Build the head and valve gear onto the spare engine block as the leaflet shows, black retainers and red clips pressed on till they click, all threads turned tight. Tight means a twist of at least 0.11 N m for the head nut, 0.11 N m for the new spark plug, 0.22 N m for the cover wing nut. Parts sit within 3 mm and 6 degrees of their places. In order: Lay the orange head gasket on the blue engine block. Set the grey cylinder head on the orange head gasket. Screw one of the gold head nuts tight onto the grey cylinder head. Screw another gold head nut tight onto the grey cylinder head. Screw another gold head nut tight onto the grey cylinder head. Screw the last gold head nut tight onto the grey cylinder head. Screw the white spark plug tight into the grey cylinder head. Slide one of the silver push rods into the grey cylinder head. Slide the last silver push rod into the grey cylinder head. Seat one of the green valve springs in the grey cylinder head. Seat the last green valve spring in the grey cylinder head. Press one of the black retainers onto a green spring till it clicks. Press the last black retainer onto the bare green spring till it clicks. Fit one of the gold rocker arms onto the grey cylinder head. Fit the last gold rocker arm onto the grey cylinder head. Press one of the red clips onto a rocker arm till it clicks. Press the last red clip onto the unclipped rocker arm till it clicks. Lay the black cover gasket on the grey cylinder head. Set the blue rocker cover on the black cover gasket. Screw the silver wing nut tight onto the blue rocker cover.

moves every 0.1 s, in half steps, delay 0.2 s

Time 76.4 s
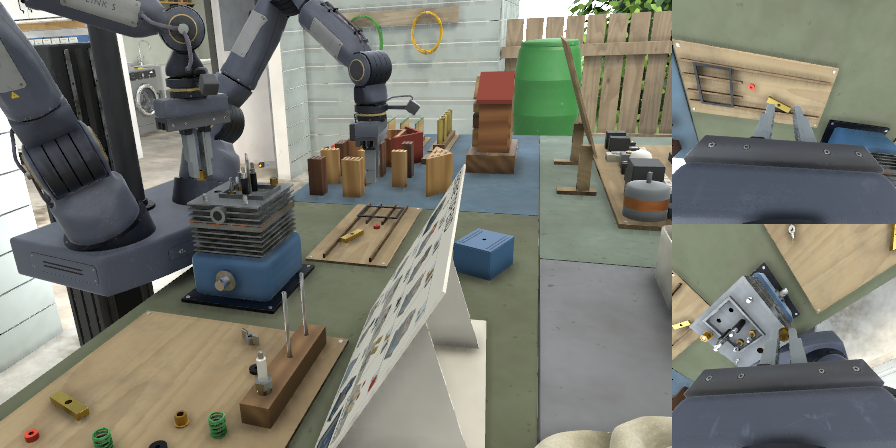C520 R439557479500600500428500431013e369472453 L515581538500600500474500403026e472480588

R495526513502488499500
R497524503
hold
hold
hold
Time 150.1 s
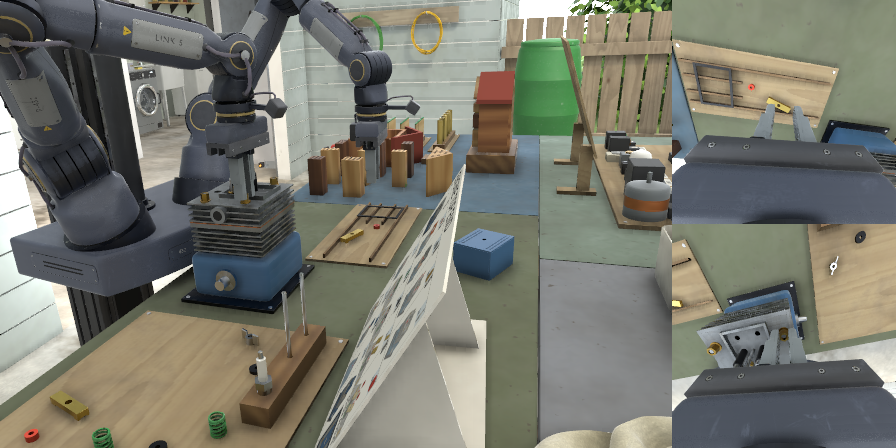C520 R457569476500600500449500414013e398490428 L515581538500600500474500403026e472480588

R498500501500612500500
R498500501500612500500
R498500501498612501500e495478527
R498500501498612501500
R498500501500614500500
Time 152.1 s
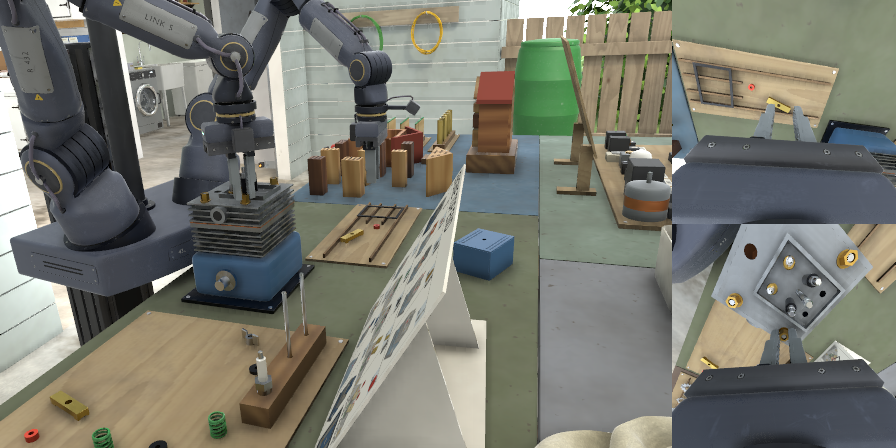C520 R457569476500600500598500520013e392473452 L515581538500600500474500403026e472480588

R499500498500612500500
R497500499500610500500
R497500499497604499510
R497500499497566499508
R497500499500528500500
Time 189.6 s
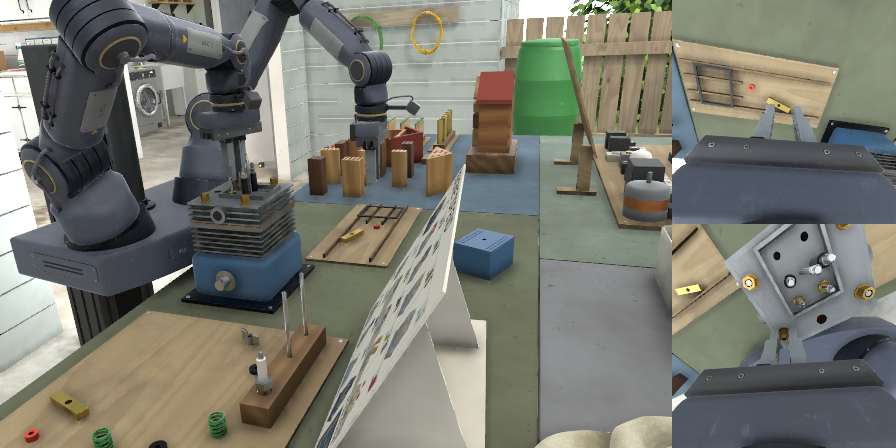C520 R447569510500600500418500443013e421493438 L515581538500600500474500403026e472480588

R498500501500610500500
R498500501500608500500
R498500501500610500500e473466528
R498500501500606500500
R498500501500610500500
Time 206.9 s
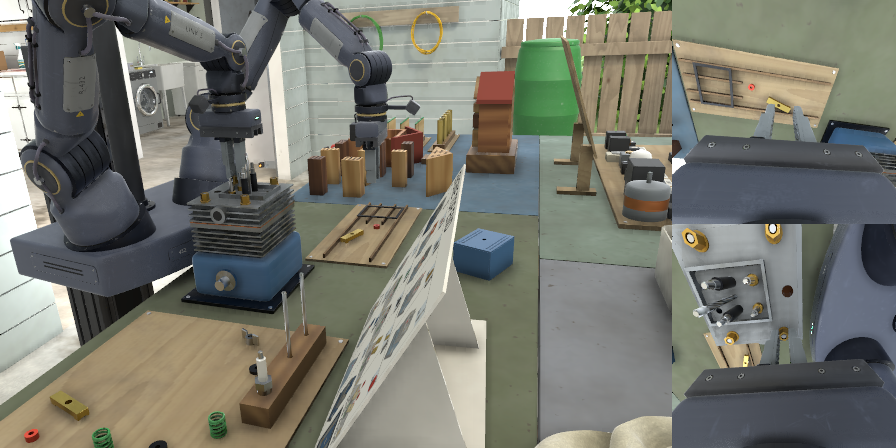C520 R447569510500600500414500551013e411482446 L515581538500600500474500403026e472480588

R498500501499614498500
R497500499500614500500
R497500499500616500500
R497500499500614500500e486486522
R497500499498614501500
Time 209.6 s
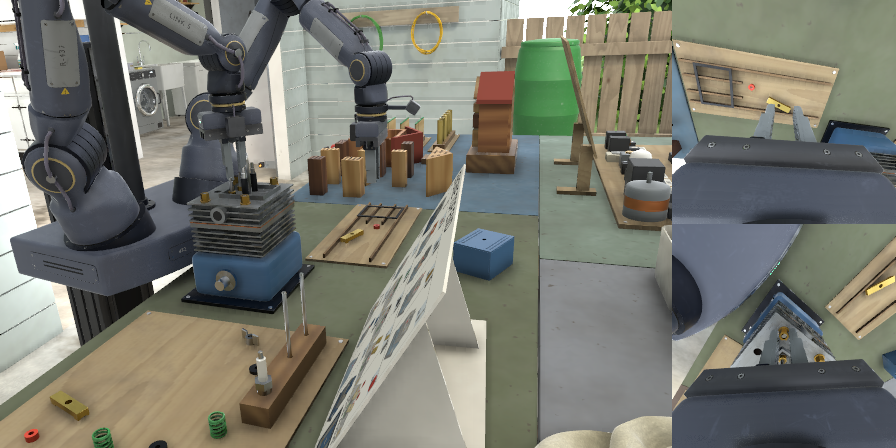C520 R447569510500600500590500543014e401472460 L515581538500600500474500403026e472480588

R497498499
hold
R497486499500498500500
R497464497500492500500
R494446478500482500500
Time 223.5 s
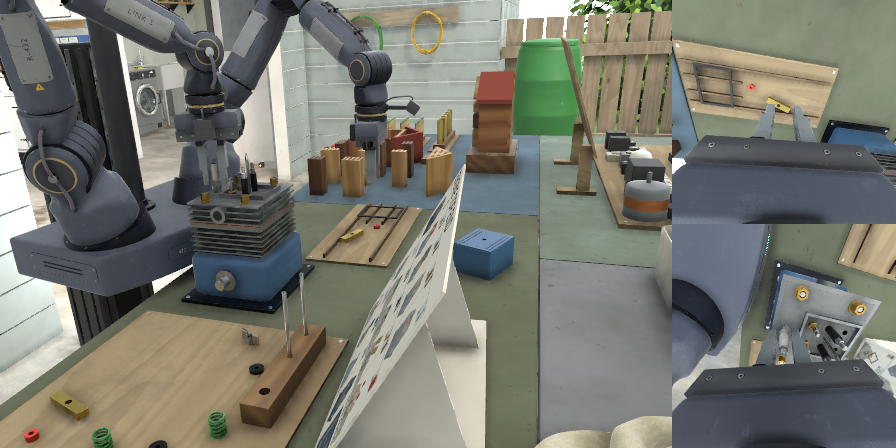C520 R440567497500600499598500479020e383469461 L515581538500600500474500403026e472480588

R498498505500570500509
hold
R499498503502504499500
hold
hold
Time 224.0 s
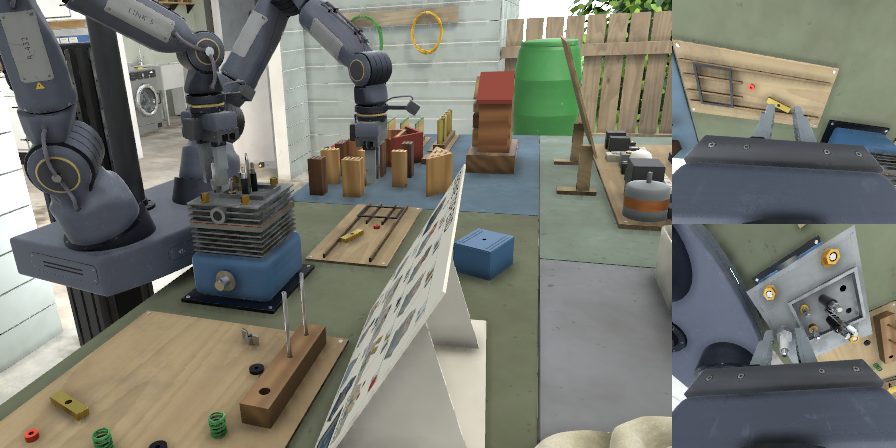C520 R440567497500600500574500433029e383468462 L515581539500600500474500403026e472480588

R498498501500492500500
R498498501500456500500e505504491
R498500501500416500500
R497500499500394500500
R498500501500388500500
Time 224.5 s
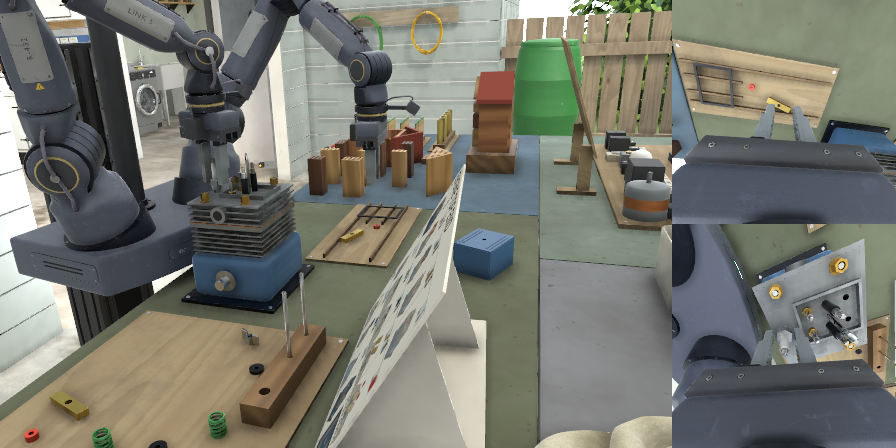C520 R440567497500600500591500458029e384469460 L515581538500600500474500403026e472480588

R498500501500386500500
R498500501500386500500
R498498501500388500500
R497498499500388500500
R497500499500390500500
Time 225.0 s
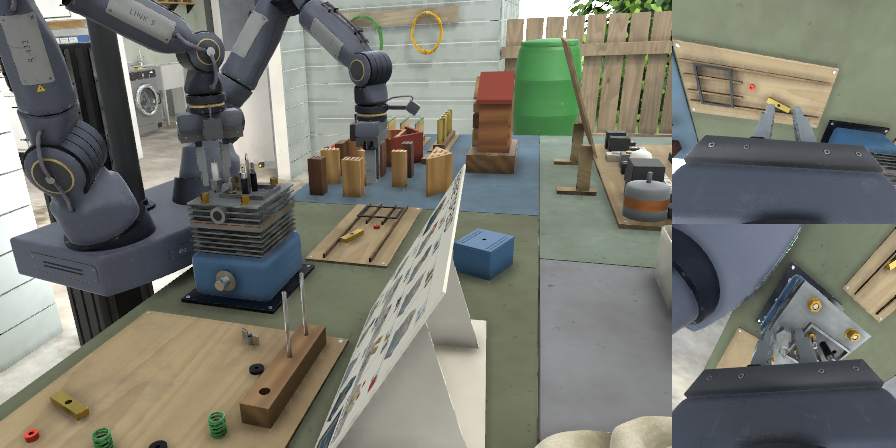C520 R440567497500600500584500555029e384470458 L515581538500600500474500403026e472480588

R498500501500388500500
R498500501500388500500
R498498501500388500500
R496500500500386500500
R498500501500386500500e509508482
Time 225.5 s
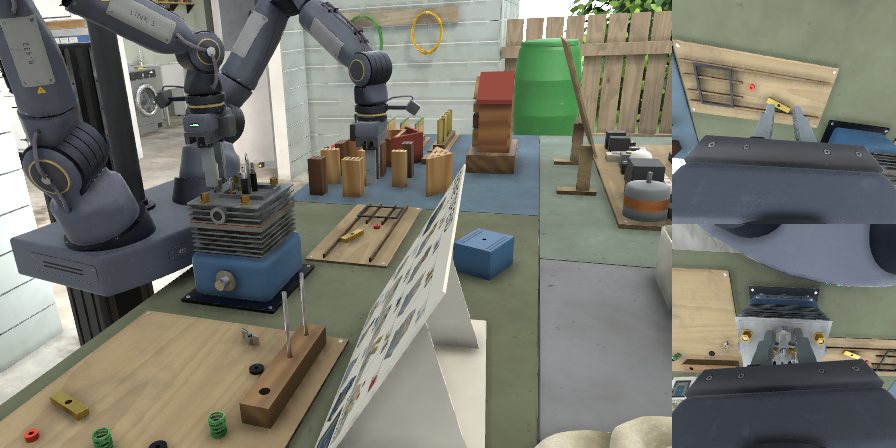C520 R440567497500600500500500600029e385470456 L515581538500600500474500403026e472480588

R497500499500386500500
R497498499500388500500
R498498501500388500500
R498500501500388500500
R498500501500390500500
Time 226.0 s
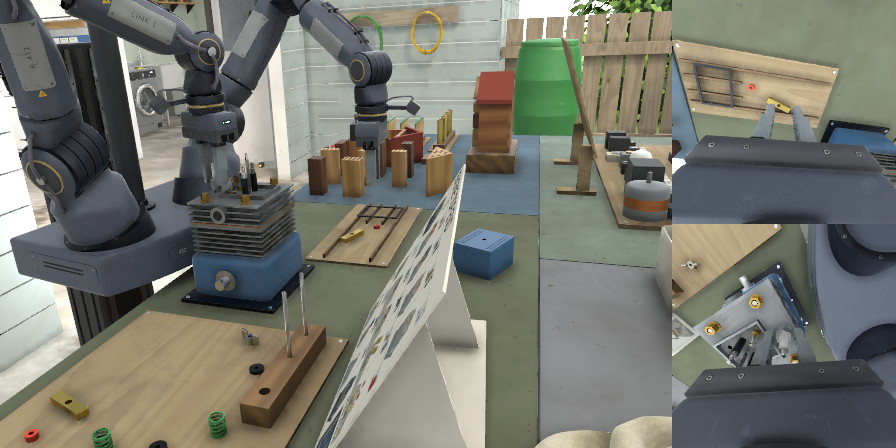C520 R440567497500600500415500552029e387472452 L515581538500600500474500403026e472480588

R497500499500388500500
R498498501500388500500
R498500501500386500500e517514475
R498500501500388500500
R497500499500388500500
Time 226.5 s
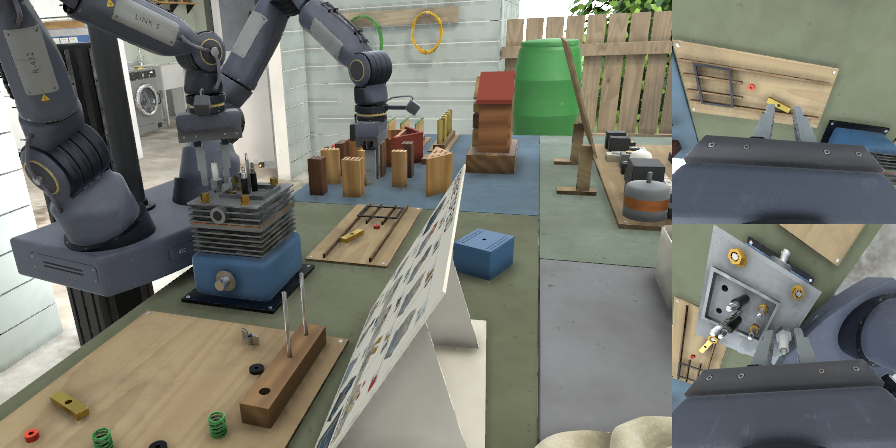C520 R440567497500600500410500457029e390475448 L515581538500600500474500403026e472480588

R498498501500388500500
R498500501502396499500e521522468
R498500501502432499500
hold
R498498501499496498500
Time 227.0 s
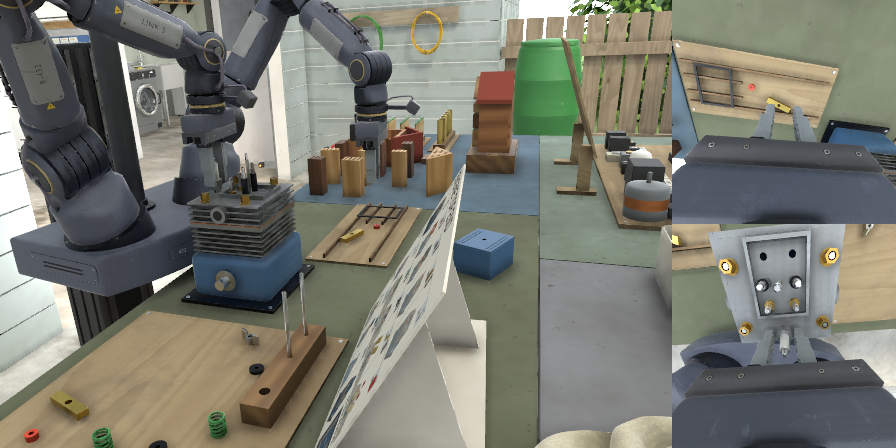C520 R440568497499600501477500403029e394479441 L516581538500600500474500403026e472480588

R497498499499500498471
hold
hold
R498500501
hold
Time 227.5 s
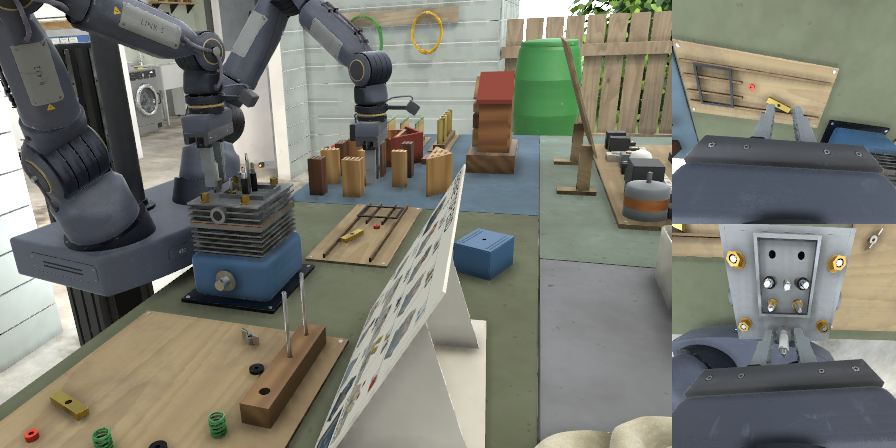C520 R440567497500600500479500402029e394479441 L515581538500600500474500403026e472480588

hold
R498500501500508500500
R498500501500544500500
R498500501500586500500
R498500501500608500500
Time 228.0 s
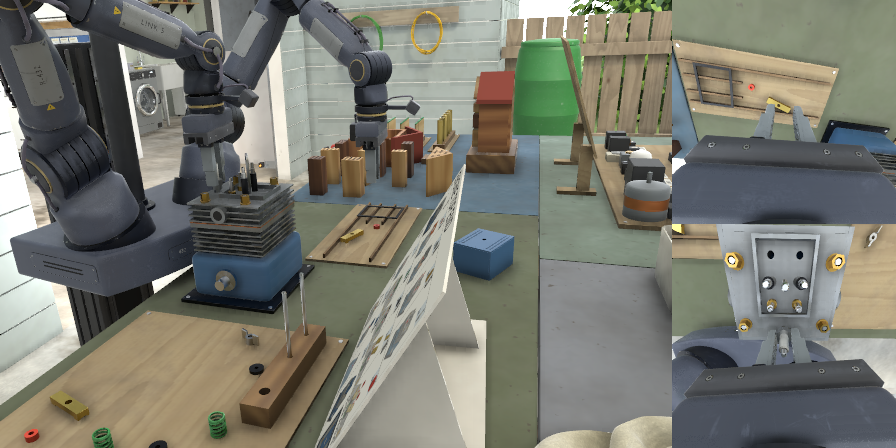C520 R440567497500600500467500406020e393478442 L515581538500600500474500403026e472480588

R498500501500610500500
R498500501500612500500
R498500501500612500500
R498500501500610500500
R498500501500610500500
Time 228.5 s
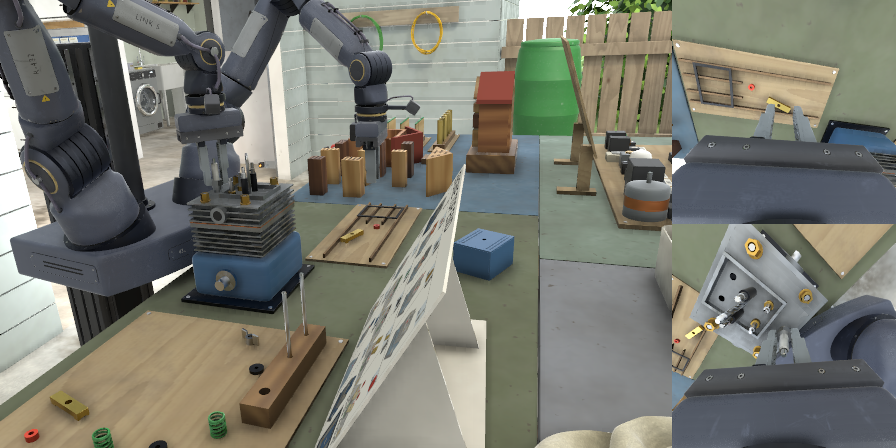C520 R440567497500600500403500477020e389474449 L515581538500600500474500403026e472480588

R497500499500612500500
R497500499500612500500
R496500500500610500500
R496500500500612500500
R496500500500612500500
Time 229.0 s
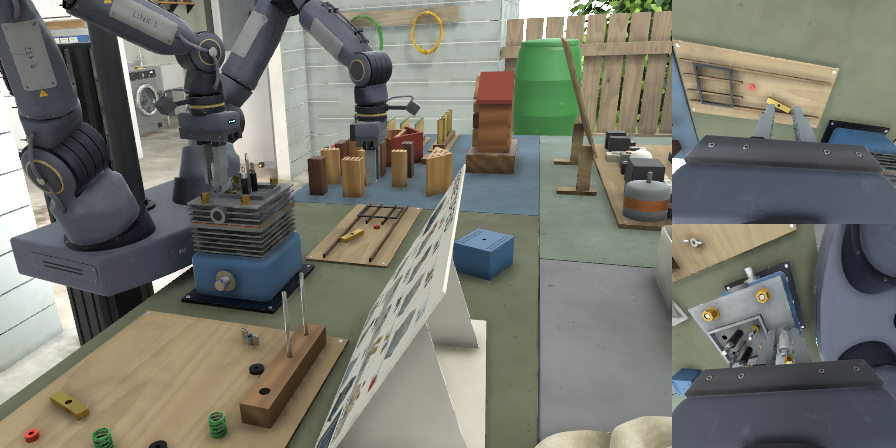C520 R440567497500600500427500569020e386471454 L516581538500600500474500403026e472480588

R496500502500610500500
R496500502500610500500
R496500502500612500500
R496500502500612500500
R496500502500610500500
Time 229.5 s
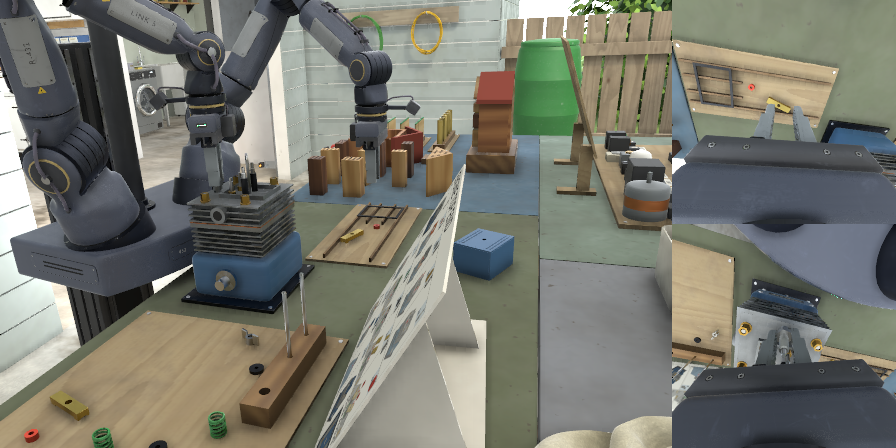C520 R440568497500600500520500598020e385470457 L515581538500600500474500403026e472480588

R496500502500612500500
R496500502500612500500
R496500502500612500500
R496500502500610500500e501500502
R496500502500612500500
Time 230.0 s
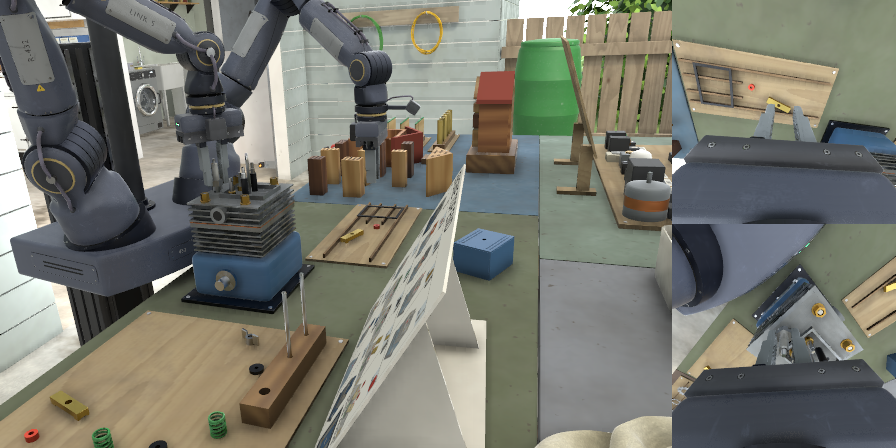C520 R440568497500600500594500535020e384469460 L515581538500600500474500403026e472480588

R496500502500612500500
R496500502500610500500
R496500502500604500510
R496500502500566500509
R498500501500528500500
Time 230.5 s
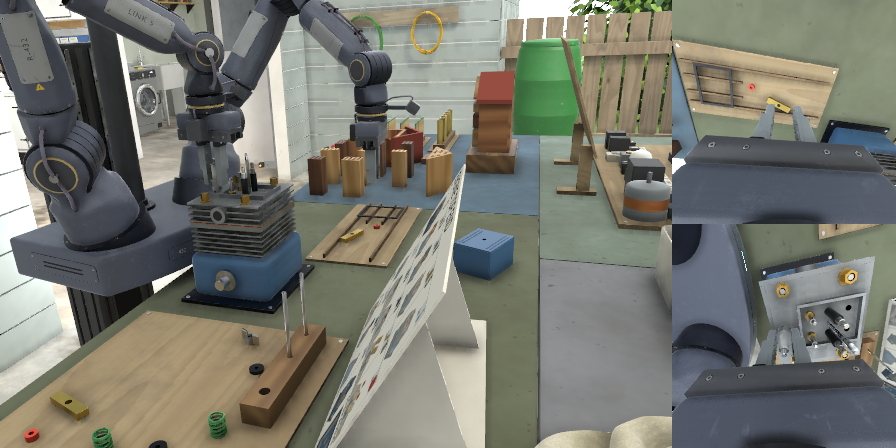C520 R440568497500600500581500442020e383469461 L515581538500600500474500403026e472480588

hold
hold
R498498501
hold
hold
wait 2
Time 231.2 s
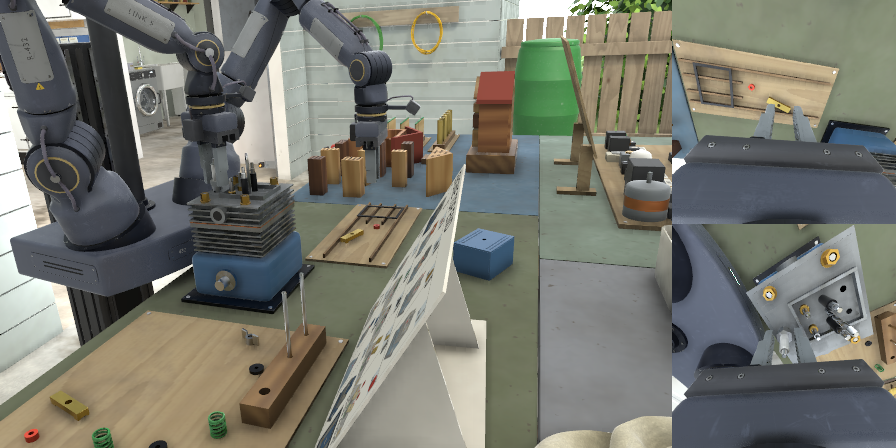C520 R440568497500600500574500432029e383469461 L515581538500600500474500403026e472480588

hold
R497500499500454500500
R497500499500410500500
R498500501500392500500
R498498501500390500500
R498498501500386500500
R497500499500386500500
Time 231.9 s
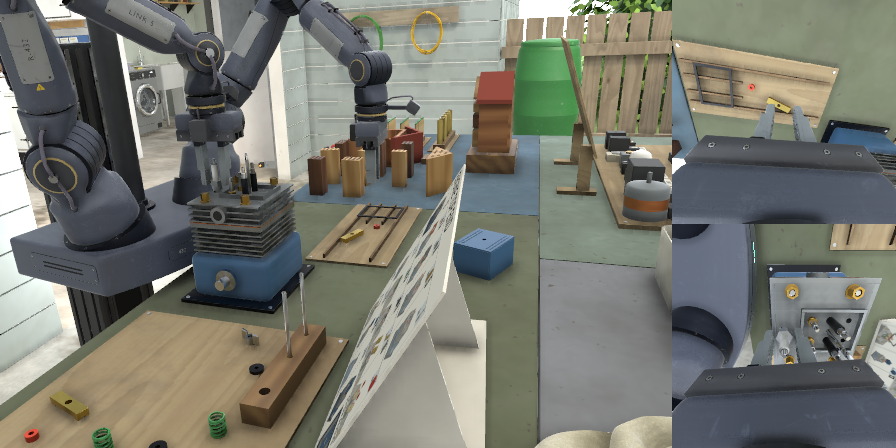C520 R440568497500600500600500496029e384469460 L515581538500600500474500403026e472480588

R498500501500388500500
R498500501500388500500
R498498501500390500500
R497500499500388500500
R498500501500388500500
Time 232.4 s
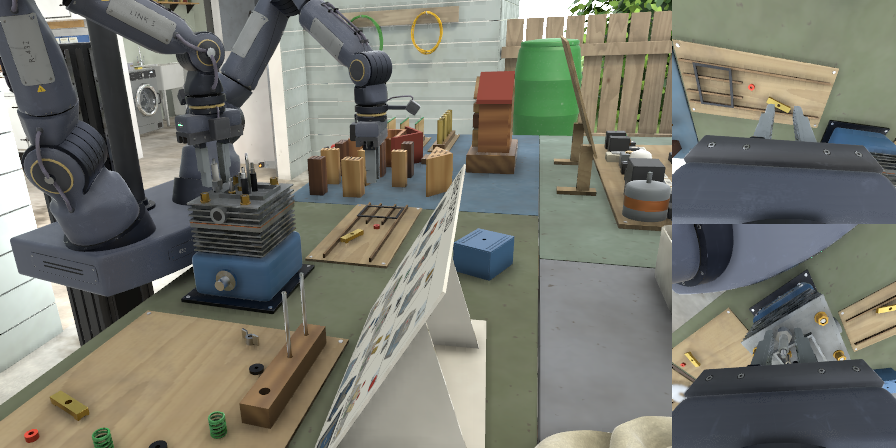C520 R440568497500600500557500582029e385470458 L515581538500600500474500403026e472480588

R498500501500388500500e508506483
R498498501500386500500
R497498499500388500500
R497498499500390500500
R496500502500388500500
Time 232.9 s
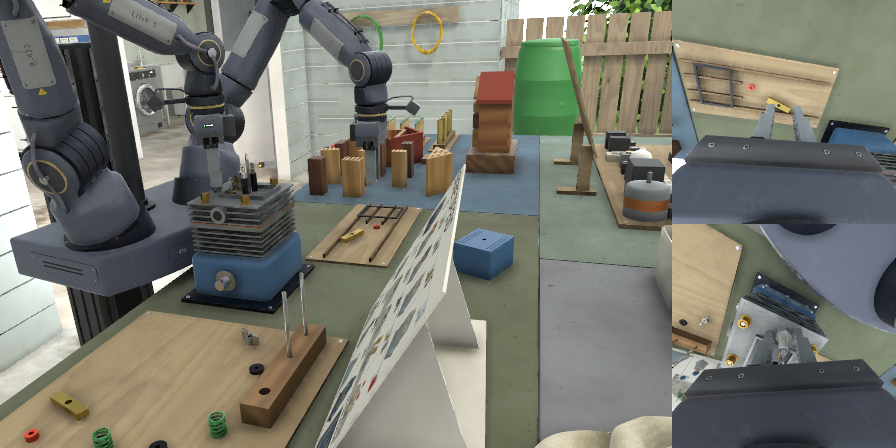C520 R440568497500600500460500592029e386471455 L515581538500600500474500403026e472480588

R498500501500388500500
R498500501500390500500
R497498499500388500500
R497498499500386500500
R498500501500388500500e515512475
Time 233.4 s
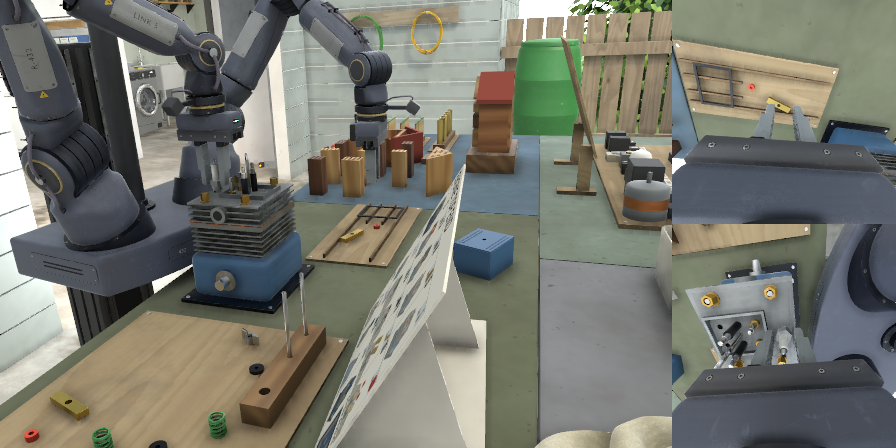C520 R440568497500600500401500515029e388473451 L515581538500600500474500403026e472480588

R498500501500388500500
R498500501500388500500
R498498501500388500500
R497498499500390500500
R497500499502396499500
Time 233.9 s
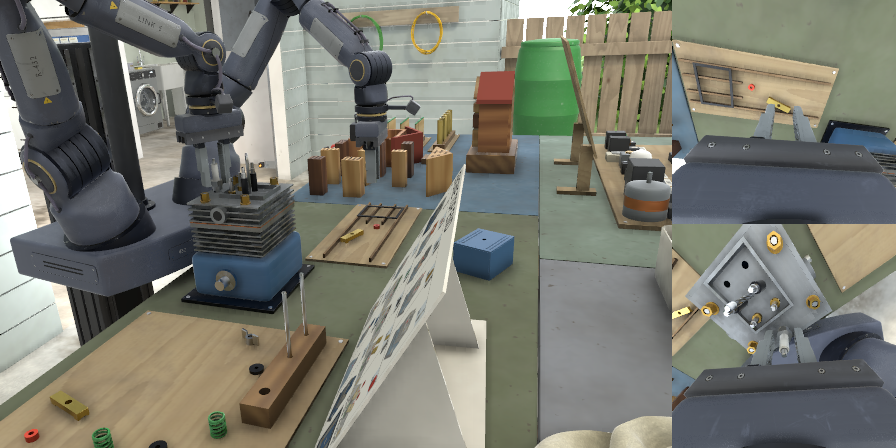C520 R440568497500600500434500424029e392476445 L515581538500600500474500403026e472480588

R498500501500432500500e515518475
R498500501500474500500
hold
R498498501500502500471
hold
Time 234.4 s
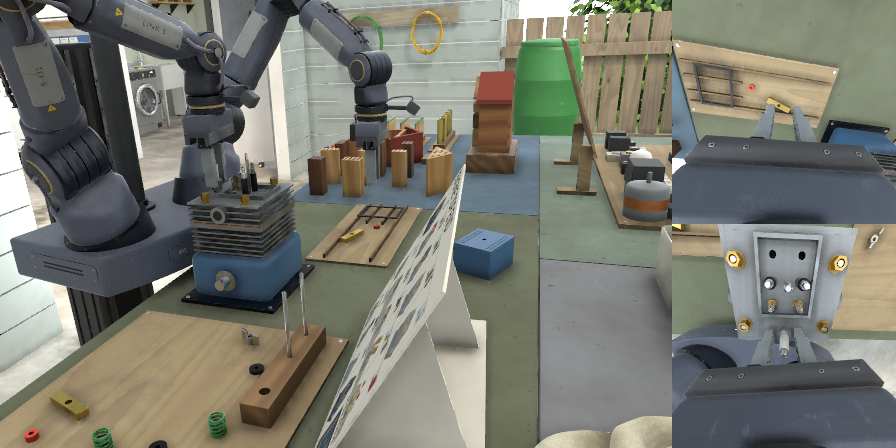C520 R440568497500600500479500402029e394479441 L515581538500600500474500403026e471480588

hold
hold
hold
hold
R498500501500506500500
R498500501499544498500
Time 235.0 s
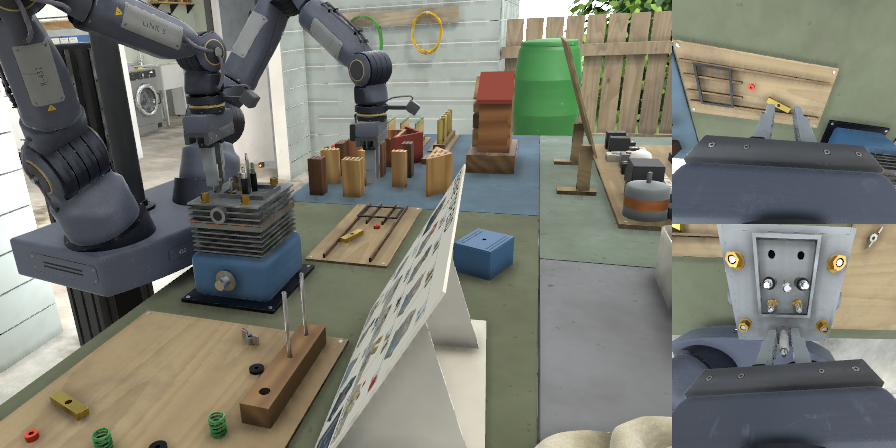C520 R440568497499600500478500402020e394479441 L515581538500600500474500403026e472480588

R498500501499586498500
R498500501500606500500
R498500501500610500500
R498500501500610500500
R498500501499614498500
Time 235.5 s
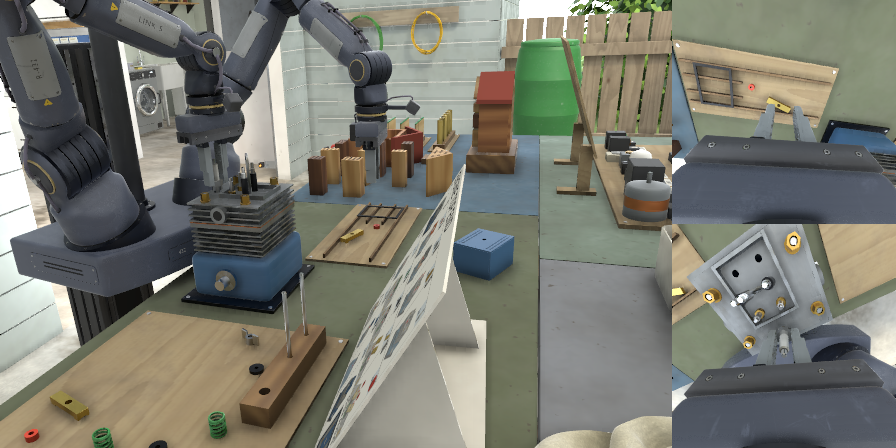C520 R440568497500600500421500439020e391475447 L515581538500600500474500403026e472480588

R498500501499614498500
R498500501500610500500
R498500501500610500500
R496500502500610500500
R496500502500612500500
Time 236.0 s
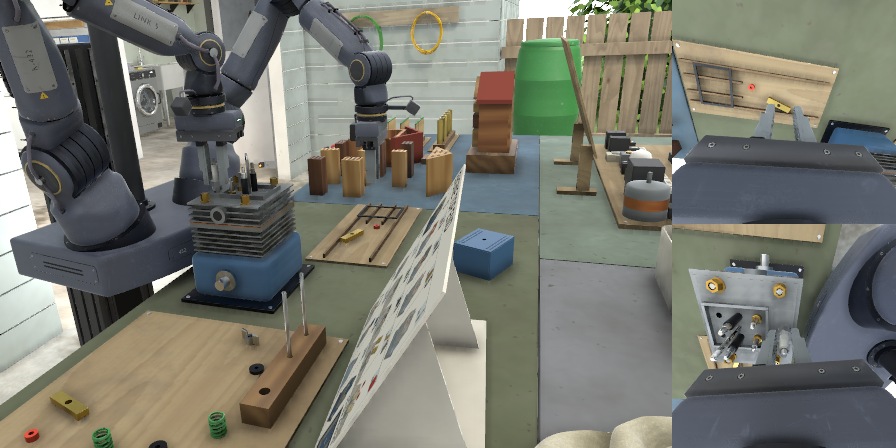C520 R440568497500600500406500535020e387472452 L515581538500600500474500403026e472480588

R496500502500612500500
R496500502500612500500
R496500502500612500500
R496500502500612500500
R496500502500610500500
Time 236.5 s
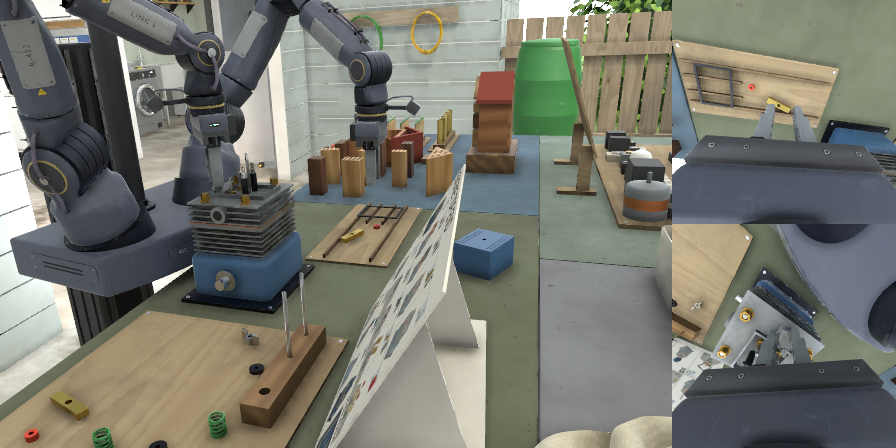C520 R440568497500600500480500598020e385471456 L515581538500600500474500403026e472480588

R496500502500610500500
R496500502500612500500
R496500502500612500500
R496500502500612500500
R496500502500612500500
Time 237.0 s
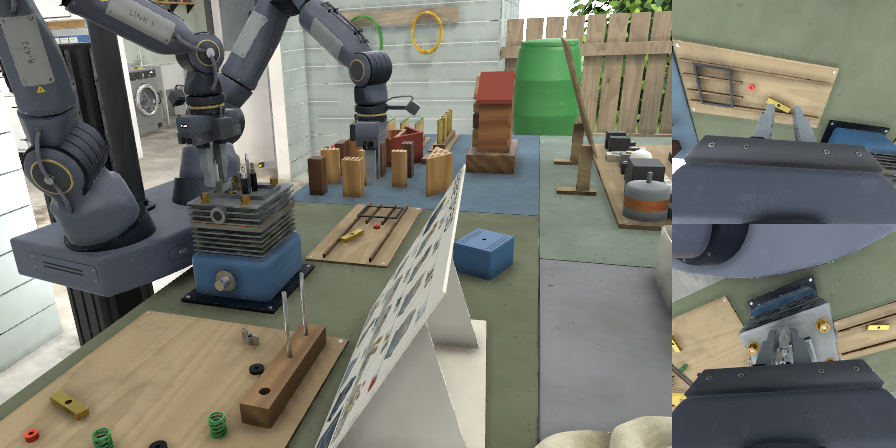C520 R440568497500600500572500570020e384470459 L515581538500600500474500403026e471480588

R496500502500610500500
R496500502500612500500
R496500502500612500500
R496500502500612500500
R496500502500604500510
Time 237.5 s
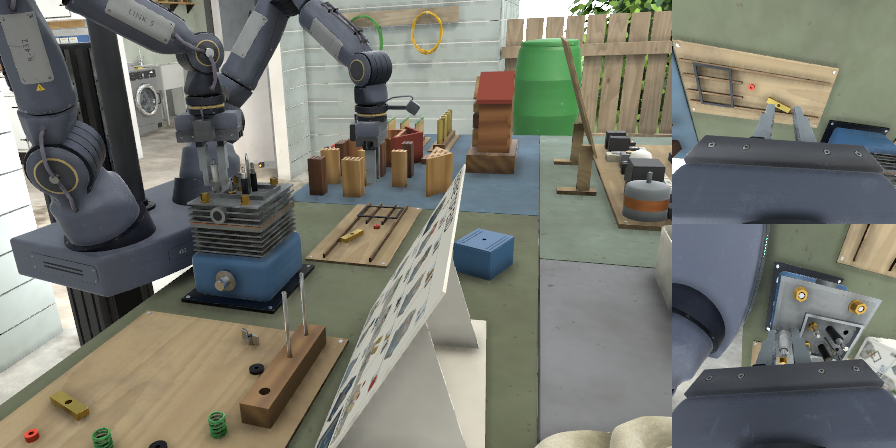C520 R440568497500600500597500476020e383469461 L515581538500600500474500403026e471480588

R496500502500568500509
R496500502500526500500
hold
hold
hold
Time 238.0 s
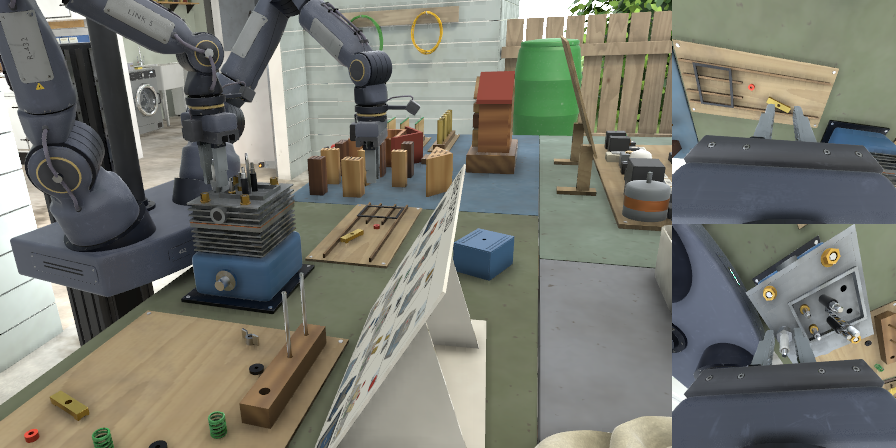C520 R440568497500600500573500432029e383469462 L515581538500600500474500403026e471480588

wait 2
R500498500500454500500
R500498500500410500500e508502488
R497500499500392500500
R496500500500388500500
R498500501500388500500
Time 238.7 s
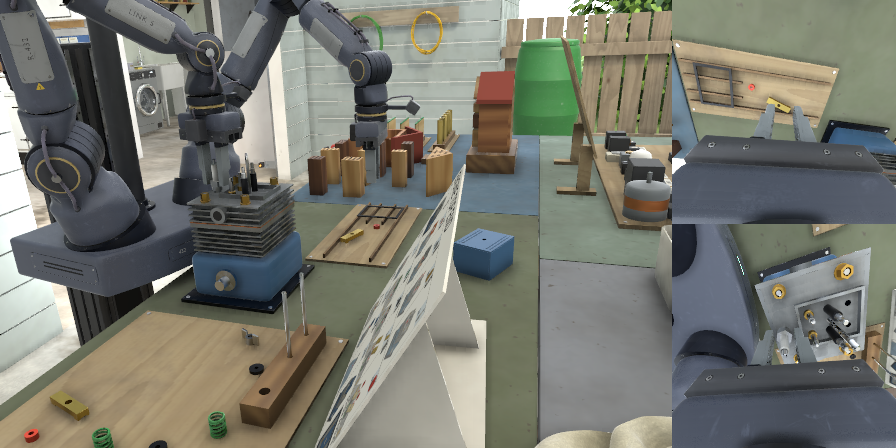C520 R440568497500600500595500468029e384469460 L515581538500600500474500403026e472480588

R498500501500390500500
R497500499500388500500
R497498499500388500500
R498498501500390500500
R498500501500388500500
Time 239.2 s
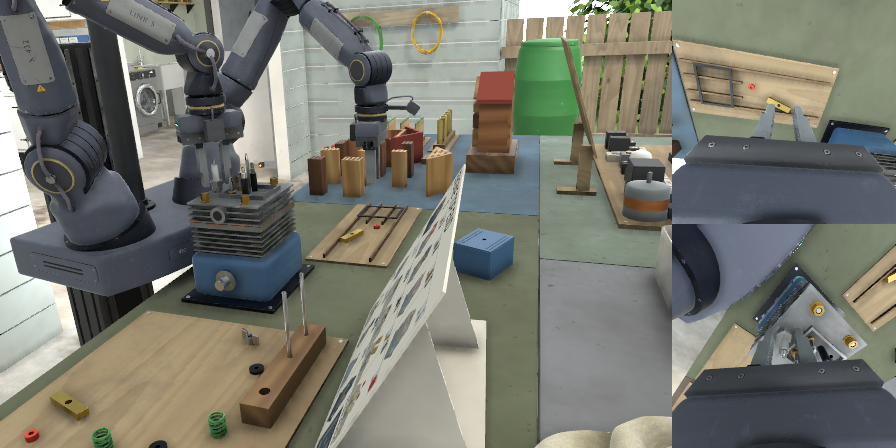C520 R440568497500600500578500562029e384470458 L515581538500600500474500403026e472480588

R498500501500390500500
R497500499500388500500
R498498501500388500500
R498498501500390500500e510508484
R498498501500388500500
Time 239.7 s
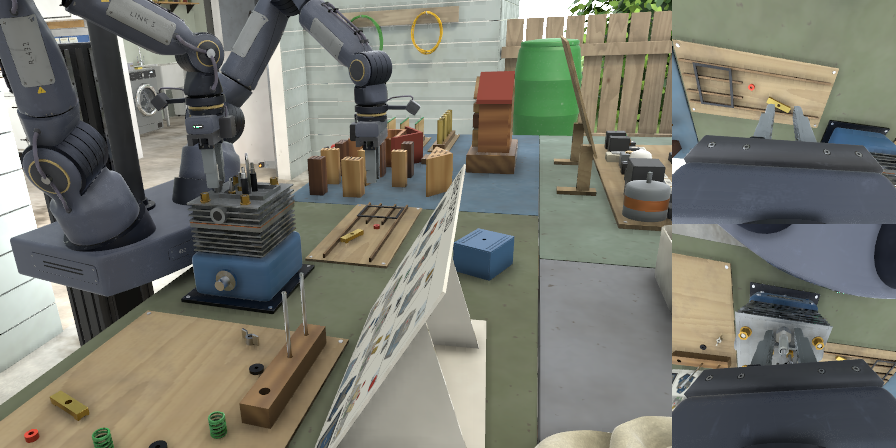C520 R440568497500600500490500599029e386471456 L515581538500600500474500403026e472480588

R497500499500390500500
R498500501500388500500
R498500501500388500500
R498498501499390498500
R497498499499388498500
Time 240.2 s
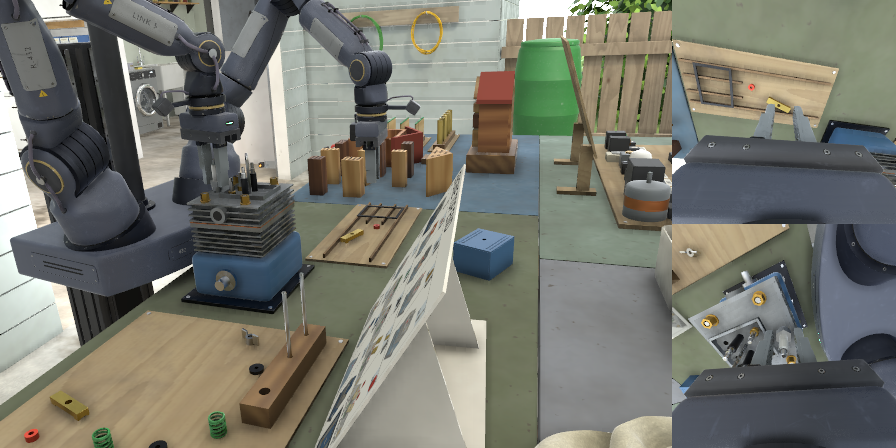C520 R440568497500600501410499544029e388472452 L515581538500600500474500403026e472480588

R497500499500388500500
R497500499500388500500e517514475
R498500501500388500500
R498498501500388500500
R498498501500388500500
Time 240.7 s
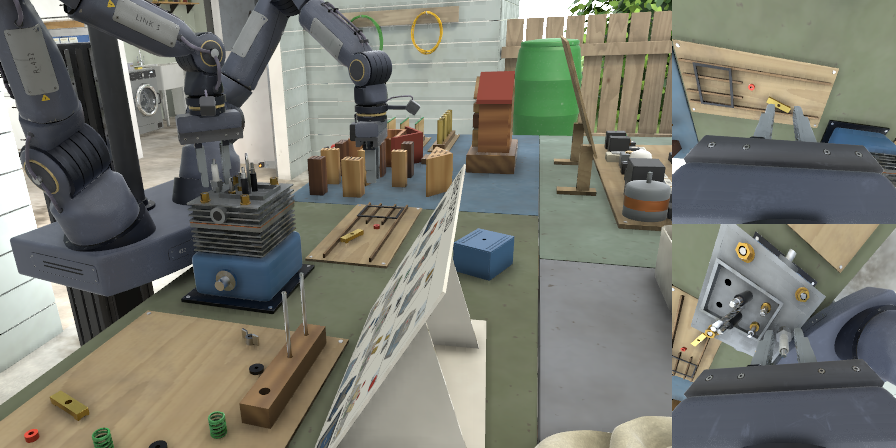C520 R440568497500600500415500447029e391475447 L515581538500600500474500403026e472480588

R498500501500398500500
R498500501500434500500
hold
hold
R497500499500500500471
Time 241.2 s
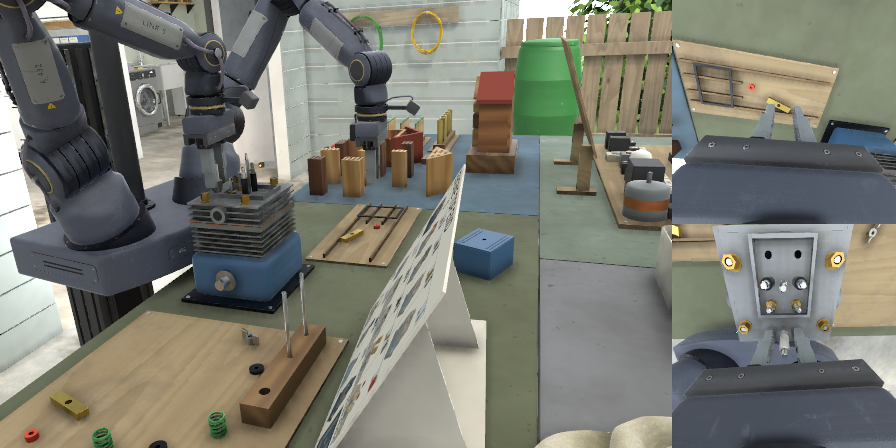C520 R440568497499600500479500402029e395479442 L515581538500600500474500403026e472480588

hold
hold
R498498501
hold
hold
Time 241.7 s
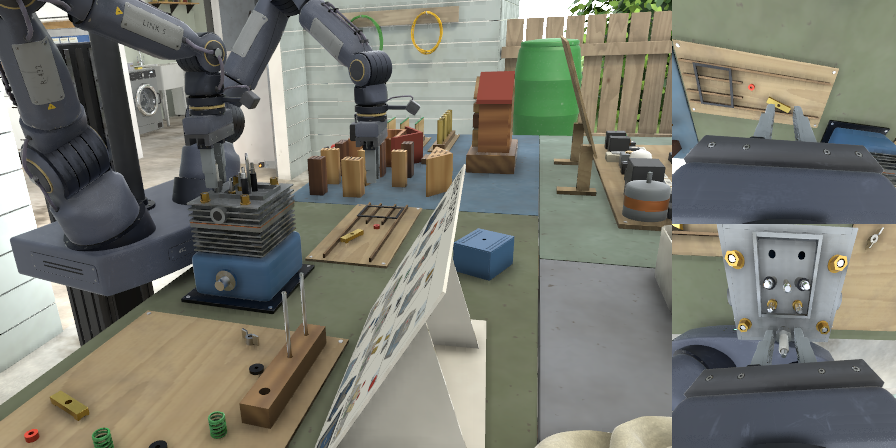C520 R440568497499600500479500402021e394479442 L515581538500600500474500403026e472480588

R498498501499508498500
R498498501499546498500
R498498501500586500500
R498498501500606500500
R498498501499610498500
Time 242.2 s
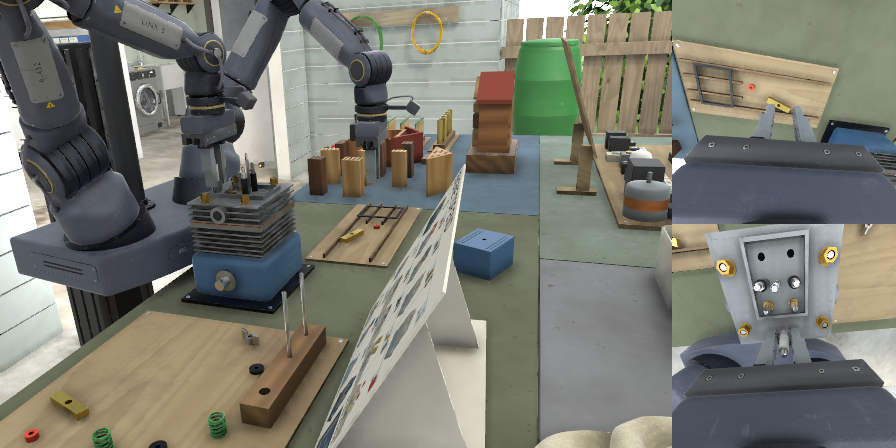C520 R440568497499600500449500414020e393477444 L515581538500600500474500403026e472480588

R498498501499612498500
R498498501500610500500
R498498501500612500500
R498498501500610500500
R498498501500610500500
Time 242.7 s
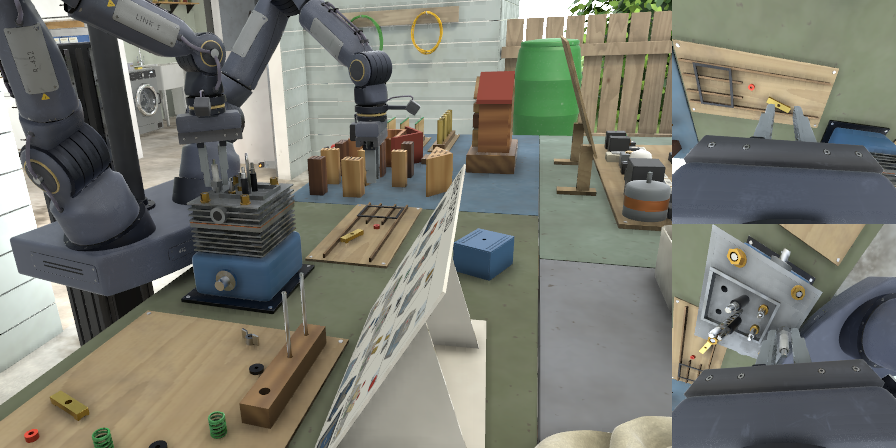C520 R440568497500600500400500496020e389473451 L515581538500600500474500403026e472480588

R496498502500610500500
R496498502500614500500
R496498502500610500500
R496498502500610500500
R496498502500614500500
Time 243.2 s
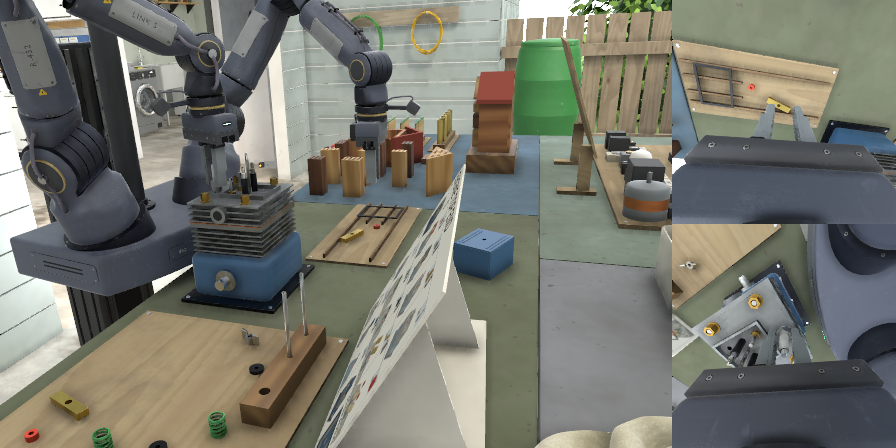C520 R440568497500600500443500582020e386471455 L516581538500600500474500403026e472480588

R496498502500612500500
R496498502500610500500
R496498502500610500500
R496498502500610500500
R496498502501610502500
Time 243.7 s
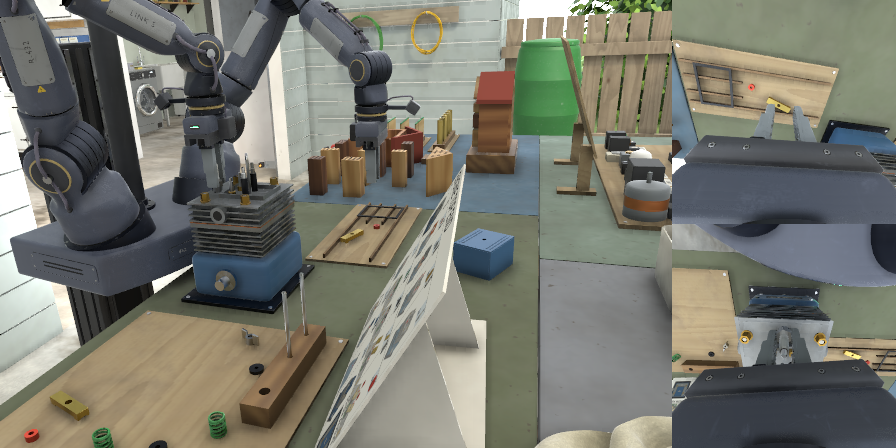C520 R440568497501600500539500592020e385470458 L515581538500600500474500403026e472480588

R496498502501612502500e501500502
R496498502500610500500
R496498502500612500500
R496498502500614500500
R496498502500612500500
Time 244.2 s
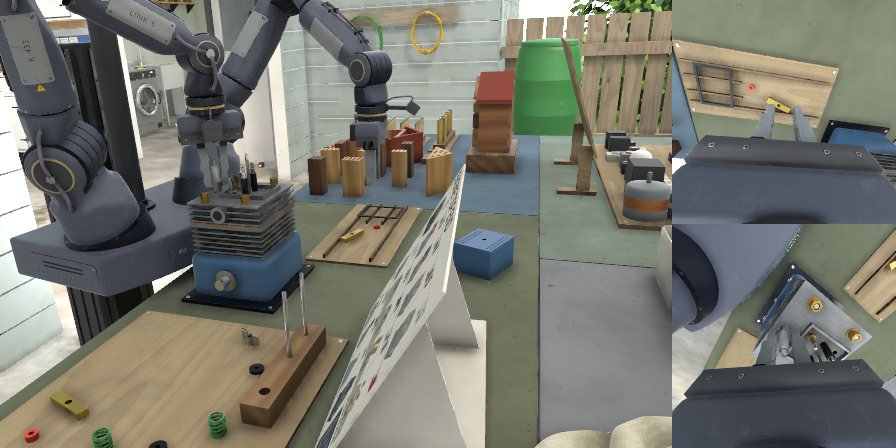C520 R440568497500600500599500516020e384469460 L515581538500600500474500403026e472480588

R496498502500610500500
R496498502500604500510
R496498502500566500509
hold
R498498501500504500500
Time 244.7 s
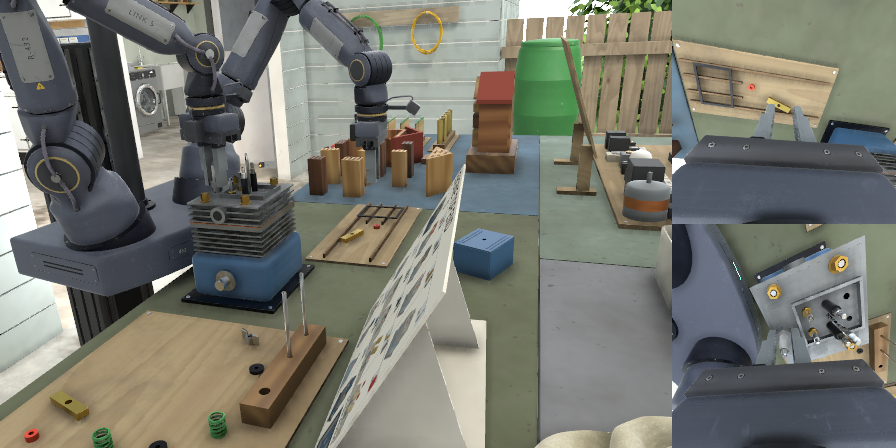C520 R440568497500600500575500434020e384468462 L515581538500600500474500403026e472480588

hold
hold
hold
hold
R496500502500456500500
R496500502500410500500
